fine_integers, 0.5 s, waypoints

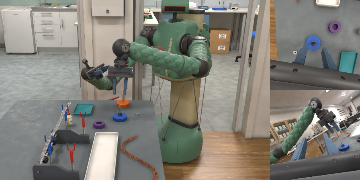R 908 246 173, 8 93 35, 96 3 -28, 45. L 1015 506 141, 20 16 -97, 64 -77 0, 38. Camera 1858 1545 654, -63 -69 -35, -74 67 1
90825,24553,17302,-10759,-7197,-11718,4478,101503,50622,14112,-28555,-10317,-3712,3780

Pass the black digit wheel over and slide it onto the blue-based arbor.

90811,24564,17326,-10756,-7202,-11715,4478,101485,50596,15710,-28540,-10316,-3720,3780
